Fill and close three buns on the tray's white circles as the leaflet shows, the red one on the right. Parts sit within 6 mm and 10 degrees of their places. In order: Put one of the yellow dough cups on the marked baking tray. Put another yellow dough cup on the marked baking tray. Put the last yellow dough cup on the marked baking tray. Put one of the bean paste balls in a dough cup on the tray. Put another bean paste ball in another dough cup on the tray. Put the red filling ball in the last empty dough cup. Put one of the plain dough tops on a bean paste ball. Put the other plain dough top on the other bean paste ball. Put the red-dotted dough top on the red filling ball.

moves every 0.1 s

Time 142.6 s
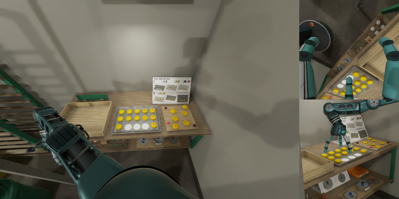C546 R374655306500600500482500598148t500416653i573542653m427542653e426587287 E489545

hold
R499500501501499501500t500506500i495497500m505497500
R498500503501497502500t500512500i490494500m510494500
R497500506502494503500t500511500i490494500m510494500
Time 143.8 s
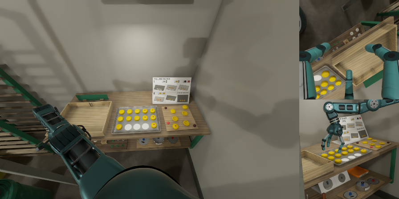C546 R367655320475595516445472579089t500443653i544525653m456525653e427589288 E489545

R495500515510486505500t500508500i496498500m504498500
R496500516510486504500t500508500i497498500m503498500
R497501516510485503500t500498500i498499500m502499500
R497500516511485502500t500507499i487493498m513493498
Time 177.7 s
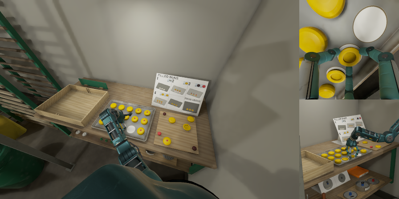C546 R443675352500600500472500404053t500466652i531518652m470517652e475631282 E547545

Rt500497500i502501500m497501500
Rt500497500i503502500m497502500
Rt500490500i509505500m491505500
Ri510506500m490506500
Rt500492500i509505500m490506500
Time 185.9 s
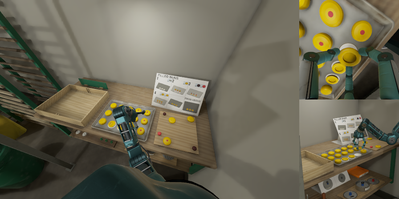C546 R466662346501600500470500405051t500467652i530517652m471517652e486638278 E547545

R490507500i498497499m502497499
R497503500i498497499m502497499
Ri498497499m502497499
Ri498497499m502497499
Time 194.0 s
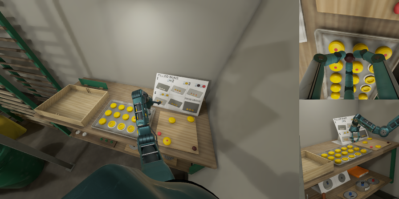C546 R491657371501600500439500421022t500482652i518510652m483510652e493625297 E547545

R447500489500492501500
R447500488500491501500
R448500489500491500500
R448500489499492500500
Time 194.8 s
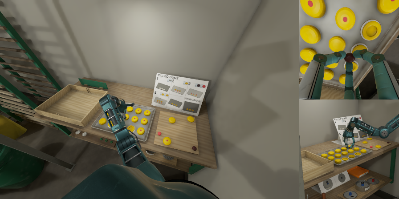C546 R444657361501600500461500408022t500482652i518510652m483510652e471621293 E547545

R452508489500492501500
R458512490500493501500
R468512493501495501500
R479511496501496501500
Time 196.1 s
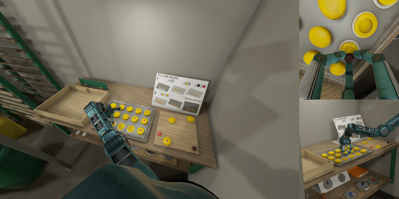C546 R423666357500600500472500404022t500482652i518510652m483510652e461615290 E547545

R500516501i497496499m503497499
R500513500i497496499m503497499
R500509500500500500500i497496499m503497499
R500505500i496496498m504497498
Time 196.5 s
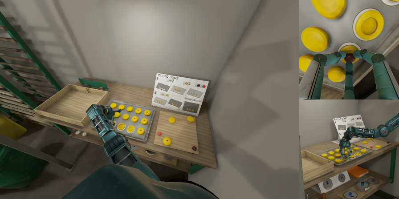C546 R423672357500600500472500404022t500482652i518510652m483510652e461615290 E547545

Ri496496498m504497498
Ri496496498m504497498
Ri497496498m504497498
Ri497496498m503497498
Rt500502499i498498499m502499499
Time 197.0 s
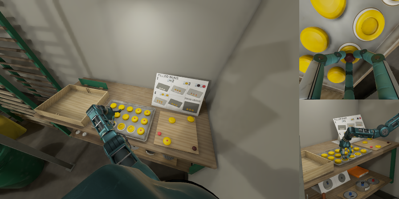C546 R423672357500600500472500404022t500482652i518510652m483510652e461615290 E547545

Rt500499500i500500501m500500501
Ri501501500m499500500
Rt500498500i502501500m499501500
Rt500498500i502501500m498501500
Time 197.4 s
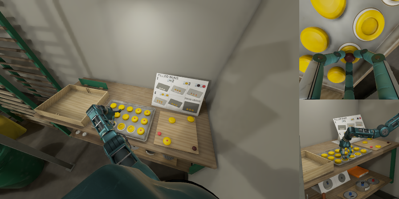C546 R423672357500600500472500404025t500480652i519511652m482510652e461615290 E547545

Rt500497500i503502500m497502500
Rt500491500i509505500m491505500
Ri510506500m490506500
Ri509505500m490506500
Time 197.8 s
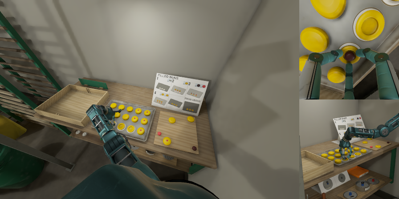C546 R423672357500600500472500404040t500472652i525515652m476514652e461615290 E547545

Rt500497500i507504500
R500496500i500500501
R500488500i497498500m502499500
R504479498500501500500m504498500
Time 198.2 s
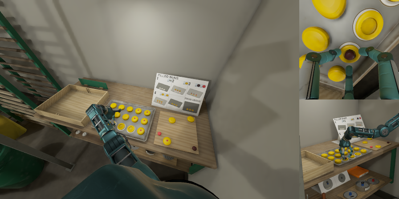C546 R423670357500600500472500404049t500470652i529517652m470517652e461615290 E547545

R509473497500504500500i497498500
R521473494500507500500
R536477489500508500500
R547486485499509499500
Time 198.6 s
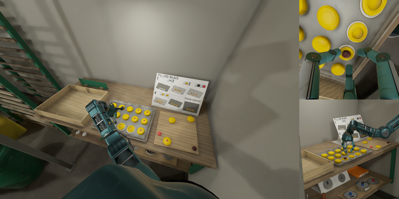C546 R432659354499600501464501407044t500470652i526515652m473515652e466621288 E547545

R551493483499509499500
R551497483499509500500
R552499484499510500500
R552501484499510499500
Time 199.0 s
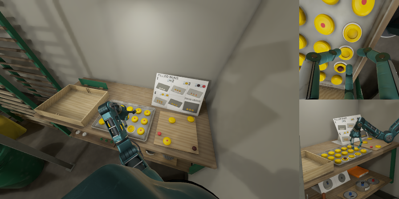C546 R451657348499600501453500412044t500470652i526515652m473515652e477632283 E547545

R552501483499510499500
R552501483499510499500
R552500484499510499500
R552500484499511499500
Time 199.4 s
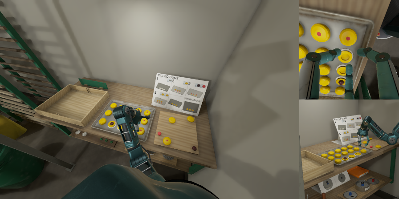C546 R477657339499600500439500421044t500470652i526515652m473515652e488639278 E547545

R552501484500511499500
R552501484500511499500
R551500483499511499500
R551500484499512499500
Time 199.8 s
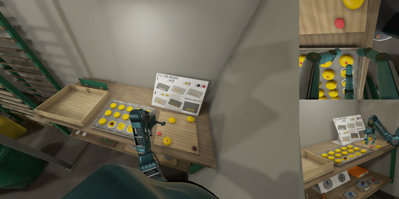C546 R499657332500600500426500433044t500470652i526515652m473515652e498643272 E547545

R551500484500512500500
R551500484500512500500
R551500484500512499500
R551500483499513499500
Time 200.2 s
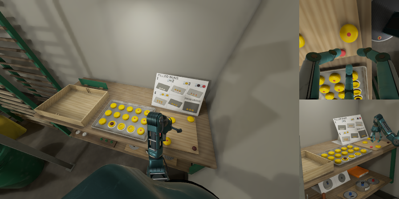C546 R521657324499600500415500447044t500470652i526515652m473515652e506645268 E547545

R551500483499513499500
R551500484500513499500
R551500484500514499500
R551501484500514499500
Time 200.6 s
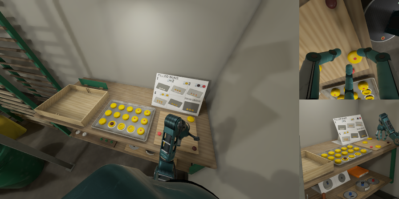C546 R541657318499600500407499463044t500470652i526515652m473515652e515646266 E547545

R551503484500513499500
R549506485500513499500
R545510486500512499500
R537512488500511499500
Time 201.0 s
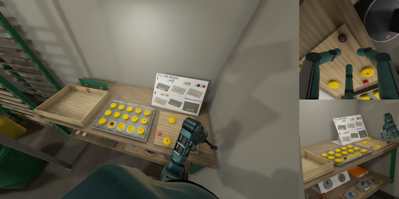C546 R565660310499600500401499485044t500470652i526515652m473515652e522645264 E547545

R526512492500508499500
R515509496500505499500
R506504498
hold
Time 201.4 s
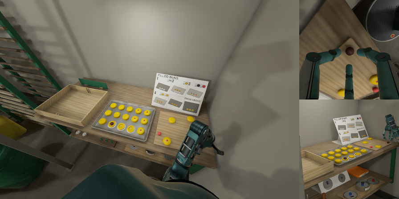C546 R573663307500600500400500493044t500470652i526515652m473515652e524645263 E547545

hold
R499508500
R499515500
R499518500
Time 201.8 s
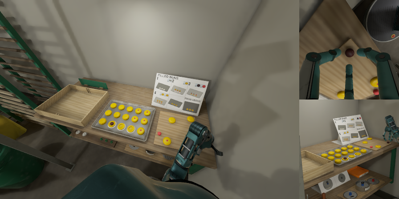C546 R573666307500600500400500493044t500470652i526515652m473515652e523646261 E547545

R500516500
R500512500
R500507500
R500503500
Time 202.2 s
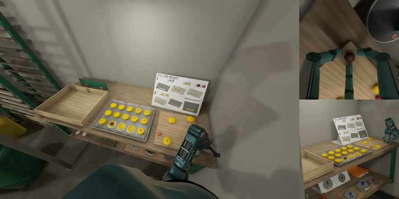C546 R572672307500600500400500493044t500470652i526515652m473515652e522647259 E547545

R500501500
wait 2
Rt500502500i498499500m501499500
Rt500508500i493496500m506496500
Rt500511500i490494500m509495500
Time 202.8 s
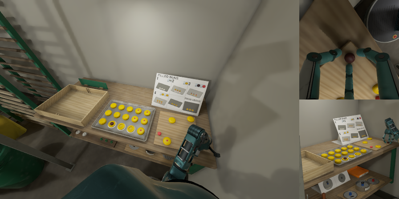C546 R572672307500600500400500493040t500472652i524514653m475514652e522647259 E547545

Rt500511500i490494500m510494500
Rt500504500i495497500m509495500
Rt500499500i499499499m501500500
Rt500503498i495497497m504498497
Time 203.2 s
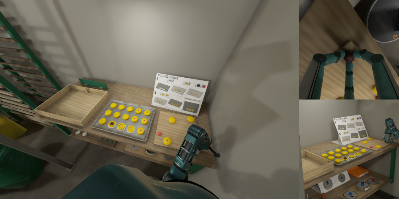C546 R572672307500600500400500493024t500480653i518510653m482510653e522647259 E547545

hold
R500499500t500503499
R500492500
R499483500500499500500m503498499
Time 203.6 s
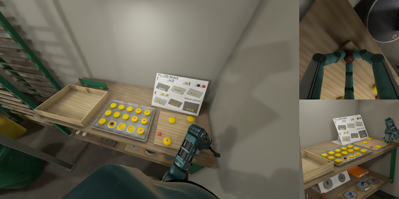C546 R572671307500600500400500493023t500480652i517510652m482510652e522647260 E547545

R494476502499496500500
R485472505499493500500
R470475510500490500500
R457481514500488501500t500503499m504498499
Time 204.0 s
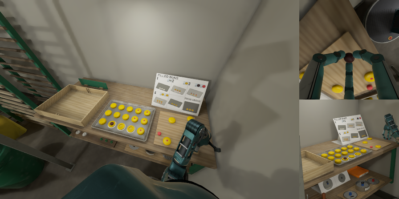C546 R565660310501600500401501483023t500480652i516509652m482511652e522645264 E547545

R450489516500487501500i495497498
R449495517500486500500t500504499m505497498
R448499518500486500500
R448500517500487501500
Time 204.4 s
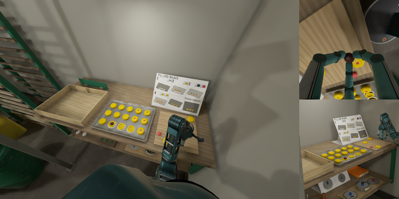C546 R544657317501600500407501463022t500481652i516509652m482510652e514646266 E547545

R447500517500487501500
R448500517500486501500
R448501517500486501500
R448501517500487501500
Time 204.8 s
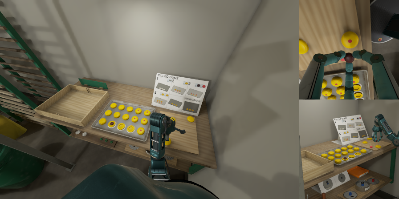C546 R524657324501600500415501447022t500481652i516509652m482510652e506645268 E547545

R448500517500487501500
R448499518500486501500
R448500518500486501500
R448500517500487501500
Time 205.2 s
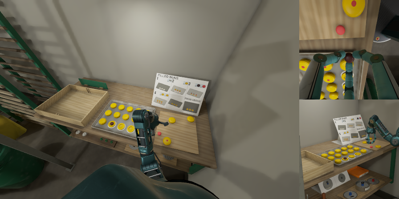C546 R498657333501600499430500429022t500481652i516509652m482510652e497643273 E547545

R448500517501487501500
R448500517501486501500
R448500517500486501500
R448500517500487501500
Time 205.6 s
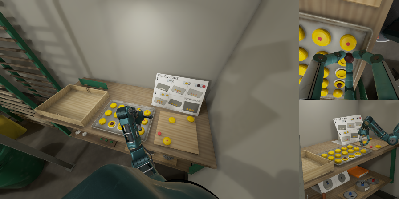C546 R475657341501600499446500416022t500481652i516509652m482510652e487638278 E547545

R449502517500487501500
R449505516501487501500
R453508515501487501500t500504498i495499498m504497498
R459511514501488500500i495499498
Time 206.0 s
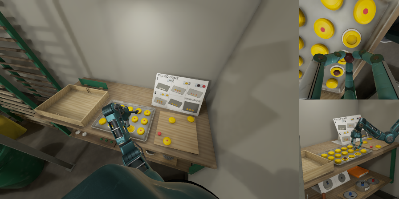C546 R453659348501600499463500407022t500481652i516509652m482510652e477632283 E547545

R469512511500491501500i495499498
R479512507500494501500i495499498
R490507504501497501500i495499498
Ri495499498
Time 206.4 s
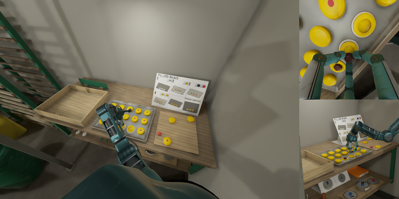C546 R443664351500600499473500404022t500481652i516509652m482510652e473629284 E547545

Ri495499498
Ri495499498
Ri495499498
Ri495499498
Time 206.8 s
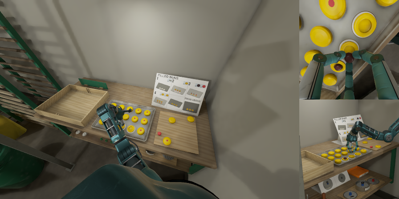C546 R443664351500600500473500404022t500481652i516509652m482510652e473629284 E547545

R500504500i495499498
R500511499i495499498
R500516499i495499498
R500516500i495499499
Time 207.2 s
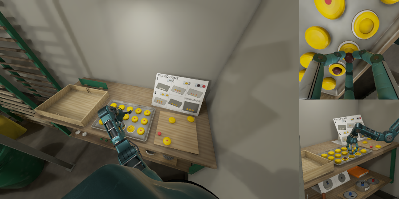C546 R443669351500600500473500404022t500481652i516509652m482510652e474630283 E547545

R500513500i495500499
R501509500i495500498
R501505500t500503499i495499498
Ri495500498
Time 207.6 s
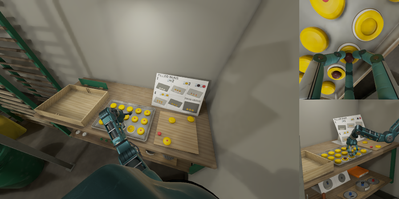C546 R443672351500600500473500404022t500481652i516509652m482510652e475631282 E547545

Ri495500499m503498499
Ri495500498
Ri495500498m504498498
Rt500502499i498500499m502499499
Rt500501500i500500501m501500500
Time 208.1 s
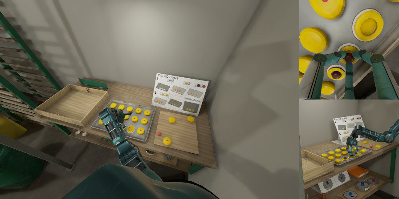C546 R443672351500600500472500404022t500481652i516509652m482510652e475631282 E547545

Rt500499500i501500500m499500500
Rt500498500i502501500m498501500
Rt500497500i502501500m498501500
Rt500497500i503502500m497502500
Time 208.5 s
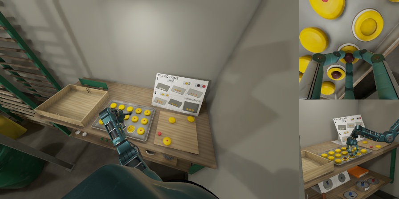C546 R443672351500600500472500404025t500479652i517510652m480511652e475631282 E547545

Rt500490500i510506500m491505500
Rt500489500i511507500m490506500
Rt500489500i511506500m490505500
Rt500496501i508504501m493504501
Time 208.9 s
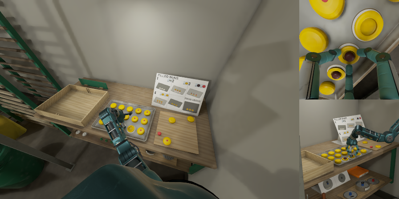C546 R443672351500600500472500404047t500468652i527516652m472516652e475631282 E547545

R500496500t500501501i500500501m498501501
R500488500t500503500m503498500
R503479499500501500500i496498500m505497500
R509472498500504500500
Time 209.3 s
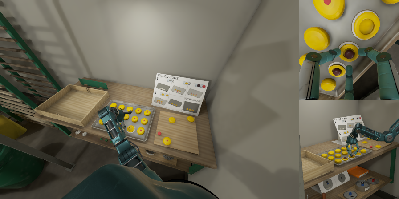C546 R444667351500600500472500404047t500469652i528516653m472516652e474631283 E547545

R521472496500507500500
R537478492500509500500
R548486489500511500500
R553493488499511499500
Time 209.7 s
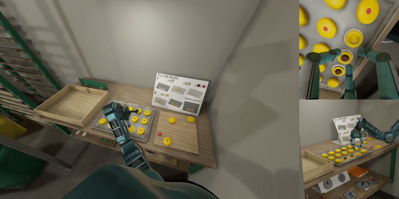C546 R458658348499600501459501409044t500470652i526515653m474515652e480633282 E547545

R554497489499511499500
R554499489499511499500
R553500488499511500500
R553501488500511500500
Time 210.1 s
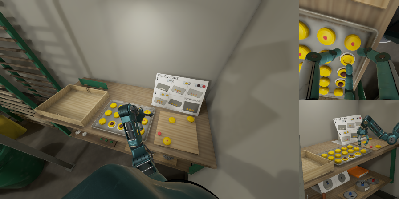C546 R481657342499600500445500417044t500470652i526515653m474515652e491639279 E547545

R553502488500511499500
R553503489499511499500
R550506489499510499500
R546510490500510499500
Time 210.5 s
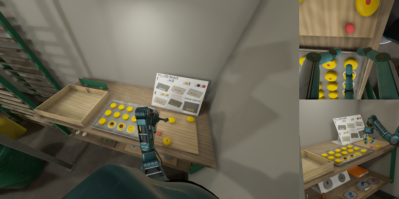C546 R504658337500600500432500427044t500470652i526515653m474515652e500643274 E547545

R538512492500508499500
R527512494500506499500
R516509496500504499500
R507504499
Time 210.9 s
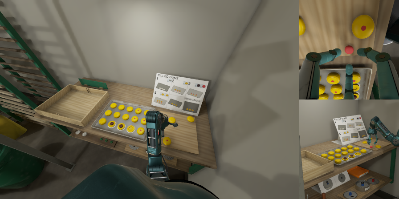C546 R516663334500600500425500434044t500470652i526515653m474515652e505645270 E547545

hold
R499501500500500500500
hold
R500500499
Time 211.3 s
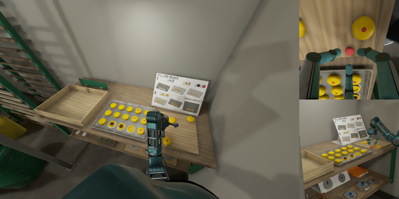C546 R517663334500600500425500434044t500470652i526515653m474515652e505645269 E547545

R500504500
R500511500
R500516500
R500516500
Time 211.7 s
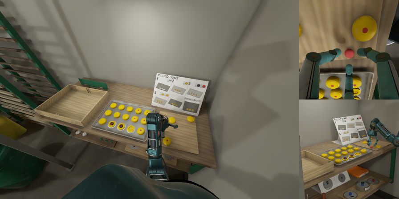C546 R517667334500600500425500434044t500470652i526515653m474515652e505646267 E547545

R500514500
R500510500
R500505500
hold
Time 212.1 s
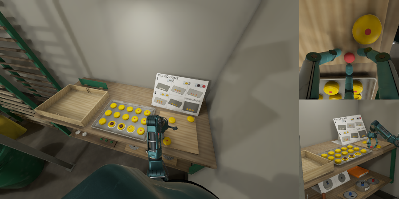C546 R517672334500600500425500434044t500470652i526515653m474515652e505647265 E547545

hold
Rt500502500i497499500m502499500
Rt500508500i493496500m507496500
Rt500511500i490494500m510494500
Rt500511500i489494500m510494500
